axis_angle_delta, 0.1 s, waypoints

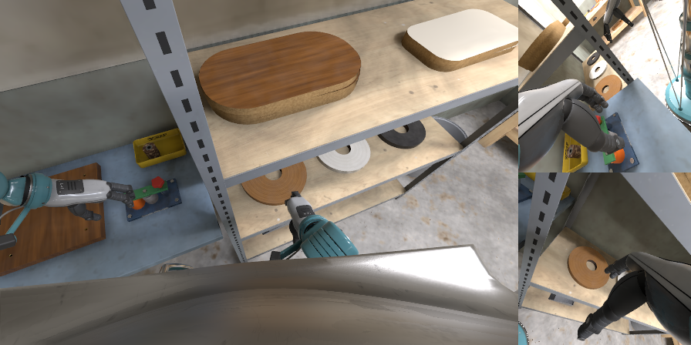R 261 -109 127, 0 0 -100, 100 0 0, 96, tips 15 -12 123, 21 106 124, 4 106 125. L 316 326 186, 0 0 -100, -39 92 0, 61, tips 16 -9 124, 21 -84 125, 4 -85 125. Base. Camera 93 -6 702, 49 -4 -87, -9 -100 0

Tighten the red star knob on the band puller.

right position: 0.0 0.0 -0.1
left position: -3.1 1.5 0.8; rotation: -0.03 0.03 1.00 5.8; gripper: 6.1; thumb: 0.1 0.1 0.0; index: 0.0 0.0 0.0
base: 0.0 0.0 0.0
